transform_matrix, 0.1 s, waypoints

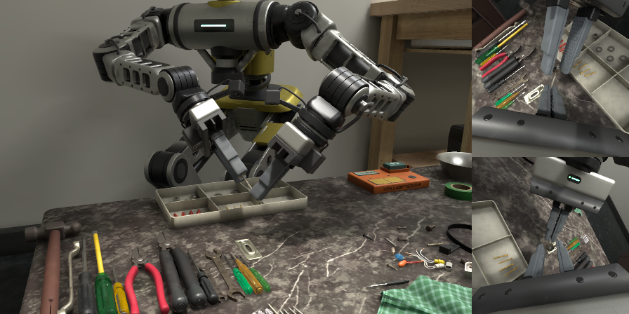R 499 260 522, 23 72 -66, 69 36 63, 23. L 507 303 496, 29 -54 -79, -94 0 -34, 2. Camera 1112 553 739, -87 -42 -27, -44 90 0
right matrix: -0.688 0.688 0.231 0.499 0.597 0.355 0.719 0.260 0.412 0.633 -0.655 0.522; gripper: 0.023
left matrix: -0.181 -0.940 0.288 0.507 -0.840 -0.005 -0.543 0.303 0.512 -0.340 -0.789 0.496; gripper: 0.002

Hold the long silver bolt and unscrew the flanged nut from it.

right matrix: -0.047 0.972 0.231 0.499 0.682 -0.137 0.718 0.260 0.730 0.191 -0.656 0.522
left matrix: -0.186 -0.940 0.285 0.508 -0.844 0.004 -0.536 0.303 0.503 -0.340 -0.794 0.496; gripper: 0.000
